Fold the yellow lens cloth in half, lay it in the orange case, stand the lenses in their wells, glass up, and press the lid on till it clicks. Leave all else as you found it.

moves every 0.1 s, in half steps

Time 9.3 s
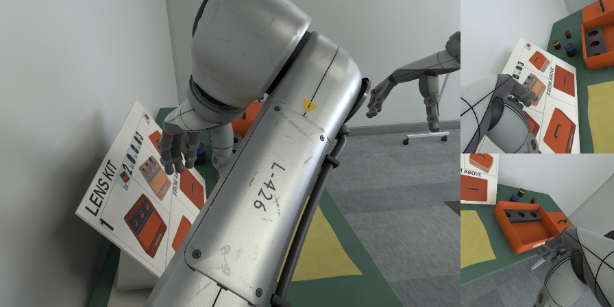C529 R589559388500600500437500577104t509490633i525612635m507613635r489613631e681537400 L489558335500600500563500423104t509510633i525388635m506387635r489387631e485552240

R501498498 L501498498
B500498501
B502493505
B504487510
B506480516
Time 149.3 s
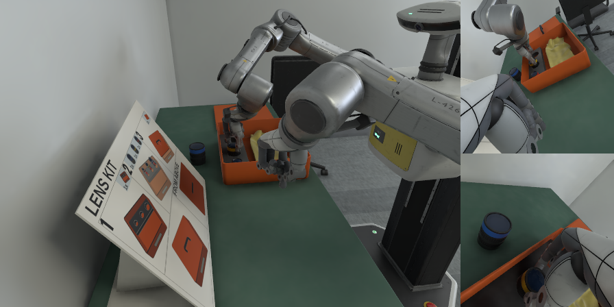C529 R499605451500600500454500589022t514525633i516576635m507549567r489547560e543525503 L523581364499600500535500406000t523452587i519449634m506453581r489456572e605553305

Rt500513497
Rt500513497
Rt499510498i501490498
Rt500503500i501497500
Rt500499500i500501500
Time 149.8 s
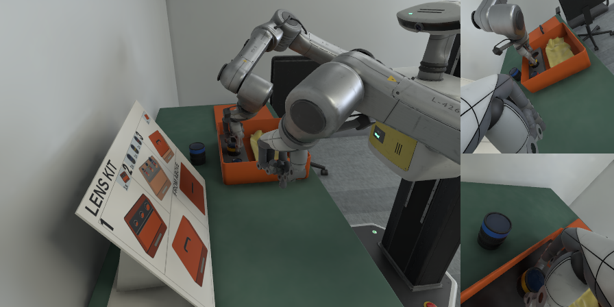C529 R499605451500600500454500589023t514524634i517577635m507549567r489547560e543525503 L523581364500600500535500406000t523452587i519449634m506453581r489456572e605553305

hold
Rt500499500i500501500
hold
Rt500497500i500503500
Ri500503500
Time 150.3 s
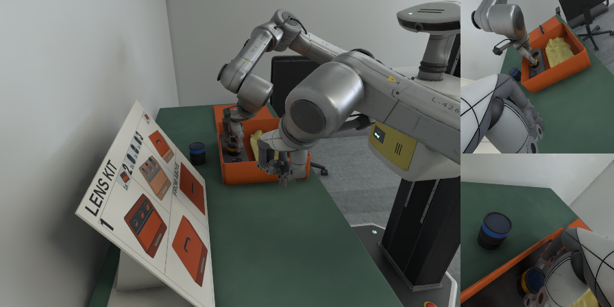C529 R499605451500600500454500589027t514522634i517580635m507549567r489547560e543525503 L523581364500600500535500406000t523452587i519449634m506453581r489456572e605553305

Rm500500501
Rt500498500i500502500m500499506r500498505
hold
R502484501i500502500m500500506r500499506
R500468503t500498500m500500506r500499506
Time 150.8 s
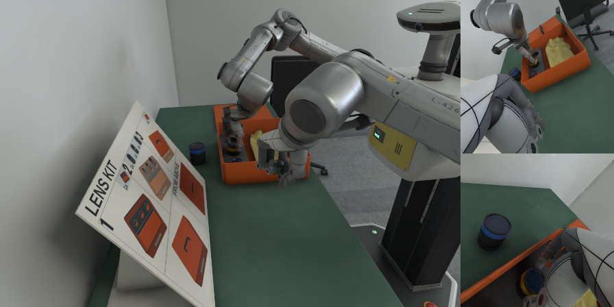C529 R499603451500600500454500589030t513519634i517583635m507548574r489545566e543525503 L523581364500600500535500406000t523452587i519449634m506453581r489456572e605553305

R493454502499496502500m500499506r500499505
R486452502499490502500t500498500i500502500r500498504
R472458500500480500500t500498500r500499502
R459468500500472500500i500502500m500500501
R449478500500468500500t500497500i500503500
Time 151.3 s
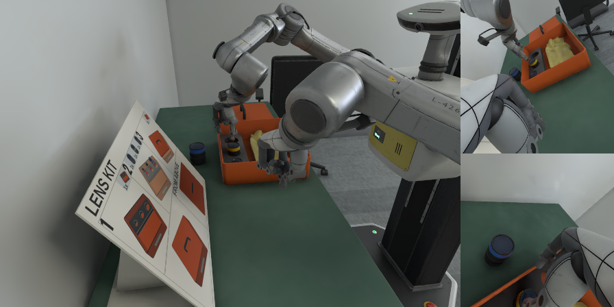C529 R491593451501600500440500580033t513517634i517585635m507547580r489543571e545521505 L523581364499600500535500406000t523452587i519449634m506453581r489456572e605553305

R445484502500464503500t500498500i500502500
R443486501500462503500t500496500i500504500
R443486501499462502500t500498500i500502500
R444488499499464502500t499496500i499504500
R446492500499464502500t500498500i500501500
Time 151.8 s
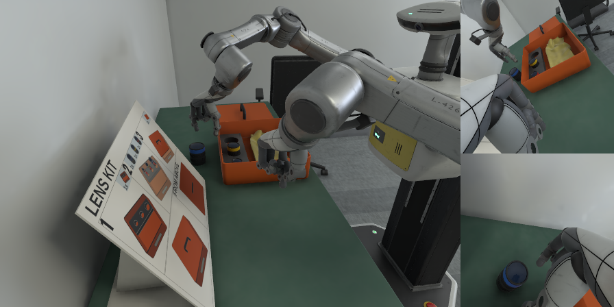C529 R477590451500600501419500559039t512513634i516589635m507547580r489543571e544523509 L523581364499600500535500406000t523452587i519449634m506453581r489456572e605553305

R453500501499470502500t500497500i500503500
R465512503498476503500
R480520502498484503500
R492520501
R499512502
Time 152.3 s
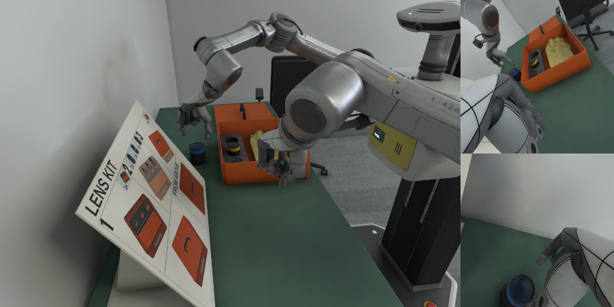C529 R469593450500600500410500543043t512510634i516592635m507547580r489543571e541527511 L523581364499600500535500406000t523452587i519449634m506453581r489456572e605553305

R502504501
hold
hold
R502506501500498500500i500499500
R502516501t500501500i500498500
